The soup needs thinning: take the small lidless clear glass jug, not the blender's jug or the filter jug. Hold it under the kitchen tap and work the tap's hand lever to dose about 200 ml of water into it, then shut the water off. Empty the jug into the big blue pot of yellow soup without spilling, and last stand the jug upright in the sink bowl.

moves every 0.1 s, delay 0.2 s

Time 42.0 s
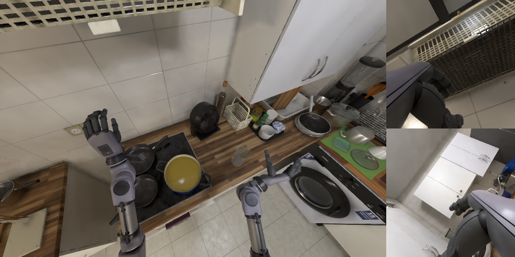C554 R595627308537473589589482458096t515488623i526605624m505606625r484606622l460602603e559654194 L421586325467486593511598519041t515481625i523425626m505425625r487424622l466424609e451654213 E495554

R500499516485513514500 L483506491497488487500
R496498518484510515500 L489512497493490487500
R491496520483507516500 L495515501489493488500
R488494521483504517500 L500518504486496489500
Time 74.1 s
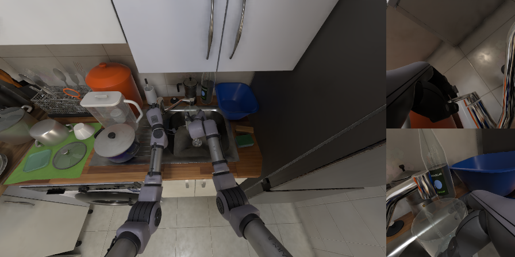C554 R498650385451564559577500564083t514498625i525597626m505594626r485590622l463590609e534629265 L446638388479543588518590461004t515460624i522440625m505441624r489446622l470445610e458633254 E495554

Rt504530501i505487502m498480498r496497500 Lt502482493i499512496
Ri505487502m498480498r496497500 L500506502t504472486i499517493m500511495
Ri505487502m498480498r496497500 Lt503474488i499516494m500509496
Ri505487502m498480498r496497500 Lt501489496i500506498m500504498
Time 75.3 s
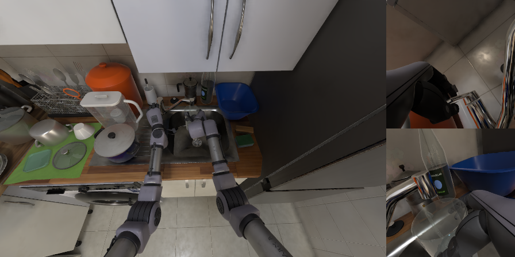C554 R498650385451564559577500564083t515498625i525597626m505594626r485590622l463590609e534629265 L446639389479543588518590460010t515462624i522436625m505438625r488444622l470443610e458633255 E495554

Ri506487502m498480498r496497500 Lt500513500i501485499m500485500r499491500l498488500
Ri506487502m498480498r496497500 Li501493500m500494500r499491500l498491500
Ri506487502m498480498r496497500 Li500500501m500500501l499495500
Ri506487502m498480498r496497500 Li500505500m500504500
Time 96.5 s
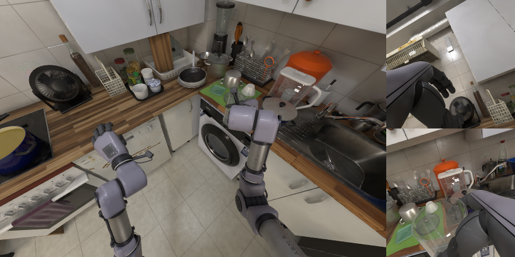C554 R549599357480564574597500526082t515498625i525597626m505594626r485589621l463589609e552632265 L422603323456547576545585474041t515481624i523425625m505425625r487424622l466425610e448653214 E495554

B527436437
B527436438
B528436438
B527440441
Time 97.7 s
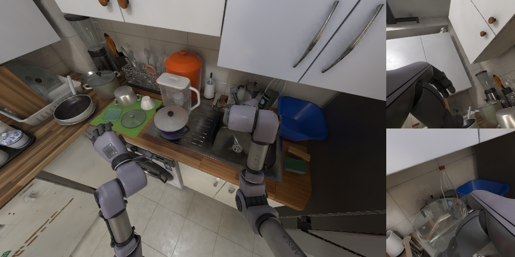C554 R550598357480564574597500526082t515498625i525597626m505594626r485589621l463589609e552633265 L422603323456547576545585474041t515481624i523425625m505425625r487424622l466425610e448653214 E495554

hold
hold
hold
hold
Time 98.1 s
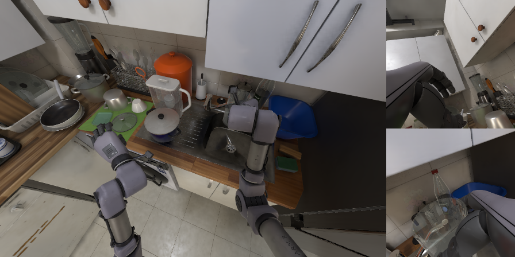C554 R549599357480564574597500526082t515498625i525597626m505594626r485589621l463589609e552632265 L422603323456547576545585474041t515481624i523425625m505425625r487424622l466425610e448653214 E495554

R508508497500502500500
R514519493500504500500
R521529489500506500500
R527535488500508500500t505535500r500497501
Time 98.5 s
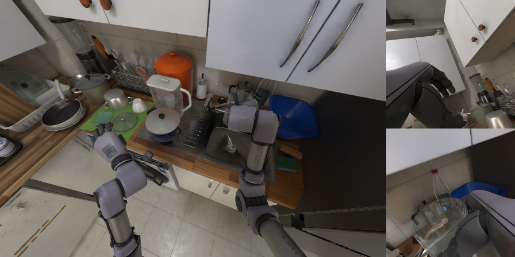C554 R550600357481564574597500525082t515498625i525597626m505594626r485589621l463589609e553633264 L422603323456547576545585474041t515481624i523425625m505425625r487424622l466425610e448653214 E495554

R529538487500509500500
R530540486500509499500
R529539486500509499500r500496500
R528538487500509500500
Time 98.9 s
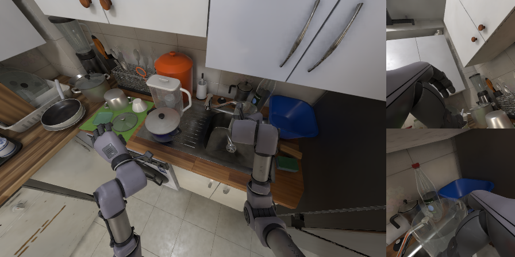C554 R561615352489565576599501514082t516498625i525597626m505594626r485589622l463589609e561641255 L422603323456547576545585473041t515481624i523425625m505425625r487424622l466425610e448653214 E495554

R528539489500508500500
R526539492500507500500t503536500r500498500
R521540503500506500500
R515540515
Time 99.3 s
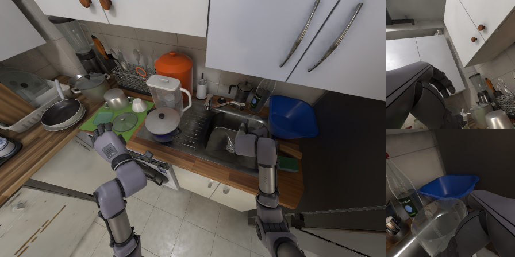C554 R573632346499564576600500502082t516498625i525597626m505594626r486588622l463589609e571646243 L422603323456547576545585473041t515481624i523425625m505425625r487424622l466425610e448653214 E495554

R510540524
R507539527
R506539528
R505538527
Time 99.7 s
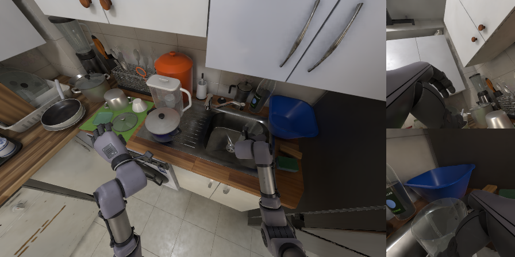C554 R581650351503564576600500496082t516498625i525597626m505594626r485589622l463589609e574647240 L422603323456547576545585473041t515481624i523425625m505425625r487424622l466425610e448653214 E495554

R504534522
R504531517
R503524511
R502515507
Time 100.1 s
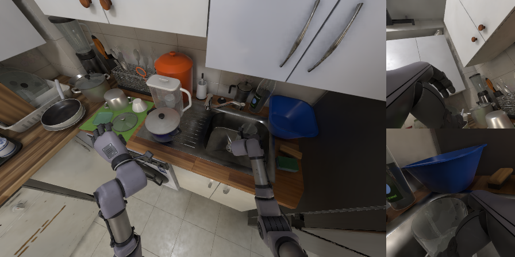C554 R583667362503564576600500496082t516498625i525597626m505594626r485589622l463589609e571645245 L422603323456547576545585474041t515481624i523425625m505425625r487424622l466425610e448653214 E495554

R501507504
hold
hold
hold
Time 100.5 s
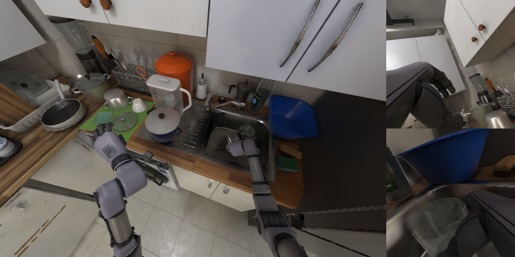C554 R585675365503564576600500496082t516498625i525597626m505594626r485589622l463589609e570644248 L422603323456547576545585473041t515481624i523425625m505425625r487424622l466425610e448653214 E495554

hold
hold
R499498501
hold
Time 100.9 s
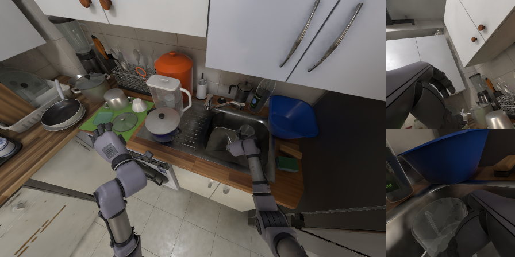C554 R584675365503564576600500496082t516498625i525597626m505594626r485589622l463589609e570644248 L422603323456547576545585473041t515481624i523425625m505425625r487424622l466425610e448653214 E495554

hold
hold
hold
R500501501
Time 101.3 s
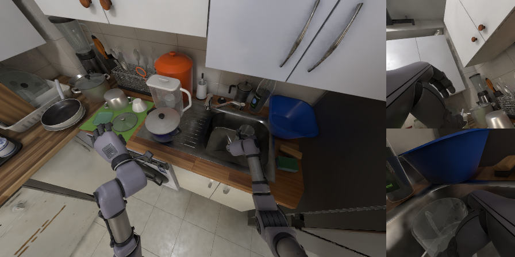C554 R584675366503564576600500496082t516498625i525597626m505594626r485589622l463589609e570644248 L422603323456547576545585473041t515481624i523425625m505425625r487424622l466425610e448653214 E495554

R500503501
R500505500
R500505500
R500505500
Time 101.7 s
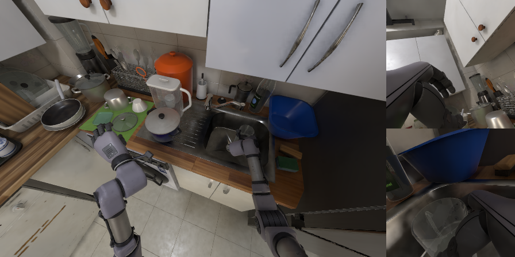C554 R584676366503565576600500496082t516498625i525597626m505594626r485589622l463589609e570644248 L422603323456547576545585473041t515481624i523425625m505425625r487424622l466425610e448653214 E495554

R500504500
R500505500
R500498499t502535500r500497500
hold
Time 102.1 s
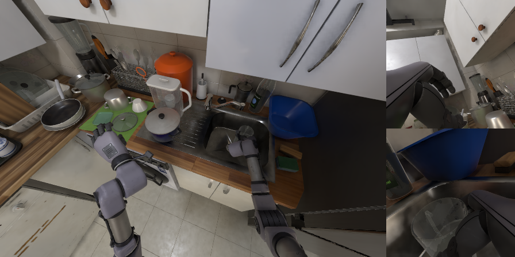C554 R584678366503564577600500496082t516498625i525597626m505594626r485589622l463589609e569644248 L422603323456547576545585474041t515481624i523425625m505425625r487424622l466425610e448653214 E495554

hold
hold
R500499501
hold
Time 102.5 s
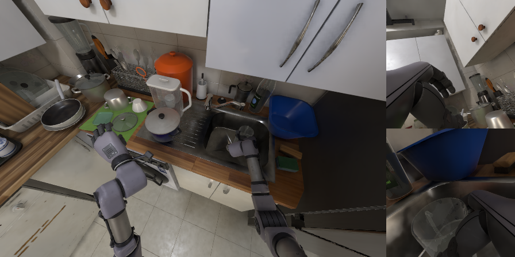C554 R584677366503564576600500496082t515498625i525597626m505594626r485589622l463589609e569644248 L422603323456547576545585473041t515481624i523425625m505425625r487424622l466425610e448653214 E495554

R500500500t501518502i499491502m500492500r500499500
R500500500501501500500t501500500i500499500m500499500r500499500
Rt500499500i500500501m500501500r500501500l500501500
hold
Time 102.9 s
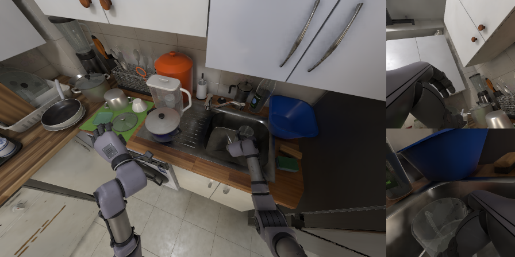C554 R584677366503564576600500496083t515498625i525597626m505594626r485589622l463589609e569644248 L422603323456547576545585473041t515481624i523425625m505425625r487424622l466425610e448653214 E495554

Rt501501501i500499501m500501500r500502500
Rt501502501i500497501m500501500r500502500l500501500
Rt502500500i500499500m500505500r500505500l499504498
Rt502499500i500502500m500510500r499510500l498507497
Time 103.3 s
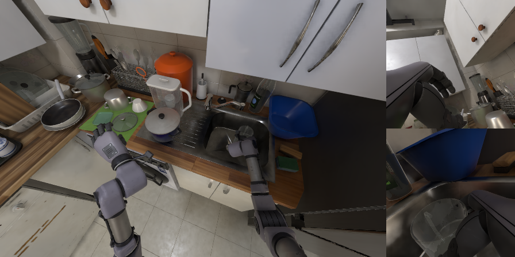C554 R584677366504564577600500495092t514492624i526602625m505595626r485590622l463590609e569644248 L422603323456547576545585473041t515481624i523425625m505425625r487424622l466425610e448653214 E495554

R500496497i500502499r499509500l498509496
R500489491t502499500i500503499m500506499r499510500l498509496
R500481484l499506497
R499476478t500499500r500505500
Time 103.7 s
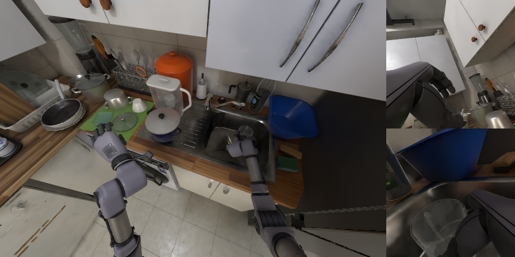C554 R584677365504564577600500496096t515489623i526603625m505604626r485599622l462596606e569644248 L422603323456547576545585473041t515481624i523425625m505425625r487424622l466425610e448653214 E495554

R499470475t499499500
R499465473
R499461472
R498457469
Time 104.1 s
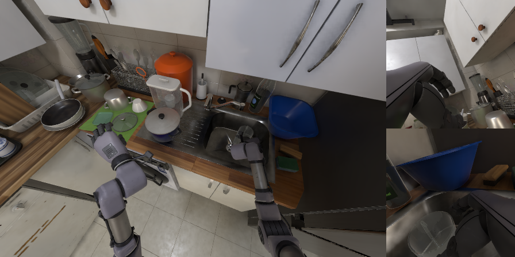C554 R584666357504564577600500495096t516488623i526606624m505606625r484606622l460602603e572647240 L422603323456547576545585473041t515481624i523425625m505425625r487424622l466425610e448653214 E495554

R499456468
R499455468
R499459472
R499466477
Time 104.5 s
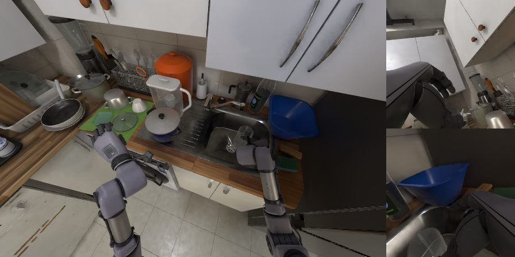C554 R583649344503564577600500495096t515488623i526606624m505606625r484606622l460602603e579648234 L422603323456547576545585473041t515481624i523425625m505425625r487424622l466425610e448653214 E495554

R499478485
R500490493
hold
hold
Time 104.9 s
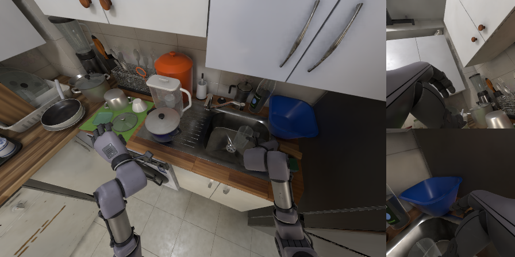C554 R582634334503564577600500496096t515488623i526606624m505606625r484606622l460602603e585646233 L422603323456547576545585473041t515481624i523425625m505425625r487424622l466425610e448653214 E495554

hold
hold
hold
hold
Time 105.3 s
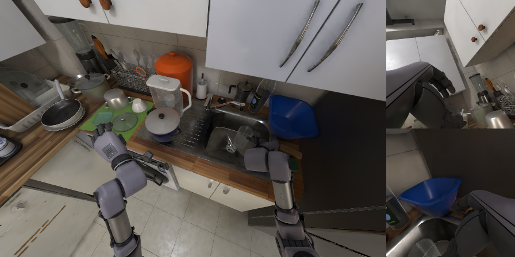C554 R583634333503564577600500496096t515488623i526606624m505606625r484606622l460602603e585646233 L422603323456547576545585473041t515481624i523425625m505425625r487424622l466425610e448653214 E495554

R501500499
hold
hold
hold
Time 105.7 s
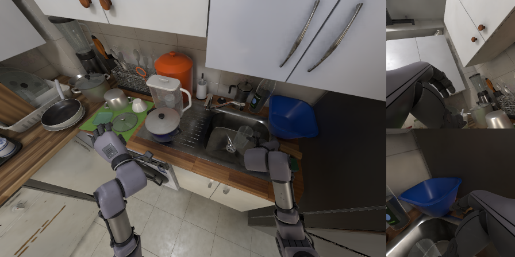C554 R583634333503564577600500495096t515488623i526606624m505606625r484606622l460602603e585646233 L422603323456547576545585473041t515481624i523425625m505425625r487424622l466425610e448653214 E495554

hold
hold
hold
hold
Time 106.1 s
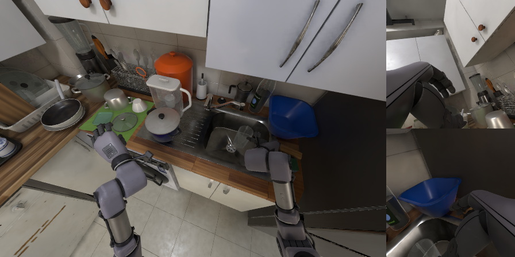C554 R583634333503564577600500496096t515488623i526606624m505606625r484606622l460602603e586646233 L422603323456547576545585473041t515481624i523425625m505425625r487424622l466425610e448653214 E495554

hold
hold
hold
hold
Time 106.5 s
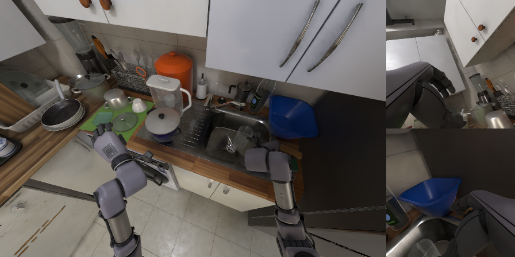C554 R583634333504564577600500496096t515488623i526606624m505606625r484606622l460602603e586646233 L422603323456547576545585473041t515481624i523425625m505425625r487424622l466425610e448653214 E495554

hold
hold
hold
hold
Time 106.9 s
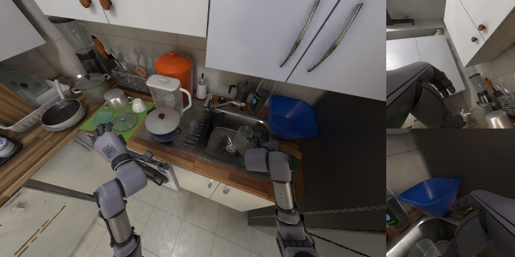C554 R583634333504564577600500496096t515488623i526606624m505606625r484606622l460602603e586646233 L422603323456547576545585473041t515481624i523425625m505425625r487424622l466425610e448653214 E495554

hold
hold
hold
hold
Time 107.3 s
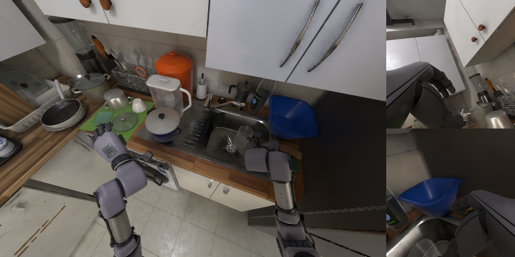C554 R583634333504564577600500495096t515488623i526606624m505606625r484606622l460602603e586646233 L422603323456547576545585473041t515481624i523425625m505425625r487424622l466425610e448653214 E495554

done
